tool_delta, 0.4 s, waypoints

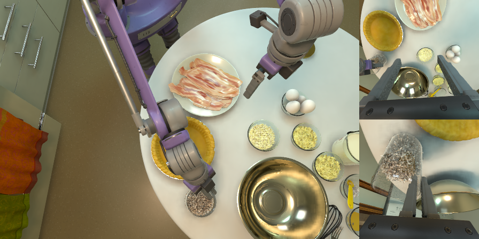R 103 819 9, 36 87 -34, 69 -1 72, 8. L 203 573 266, 0 100 0, 75 0 66, 80. Camera 917, 1 96 29, 100 -1 0

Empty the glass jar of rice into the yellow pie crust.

R481508453501501500492 L500500500
